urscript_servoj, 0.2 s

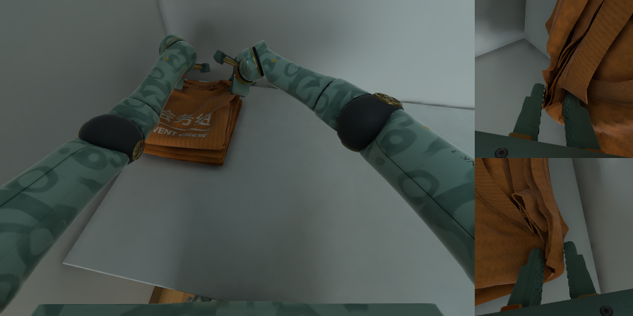R joints 89 0 -78 41 -132 50 122, 772 19 99, 62 34 -70, 77 -13 62, 23. L joints 79 -3 -22 33 8 -77 -50, 806 223 99, 62 34 -70, -78 15 -61, 22. Torso joints 236. Base. Head 0 54. Camera 184 0 479, 58 0 -81, 0 -100 0
servoj([1.5542, 0.0026, -1.3563, 0.7119, -2.3102, 0.8785, 2.1273]) # right
rq_move(203) # right
servoj([1.3816, -0.0525, -0.3839, 0.5720, 0.1462, -1.3454, -0.8783]) # left
rq_move(204) # left
set_torso([0.236])
set_base([0.000, 0.000, 0.0000])
set_head([-0.0017, 0.9511])

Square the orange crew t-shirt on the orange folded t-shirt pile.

servoj([1.5484, -0.0139, -1.3529, 0.6741, -2.3267, 0.8280, 2.1266]) # right
servoj([1.3993, -0.0551, -0.4094, 0.5165, 0.1172, -1.2568, -0.8617]) # left
set_base([0.000, 0.000, -0.0001])
set_head([-0.0007, 0.9500])
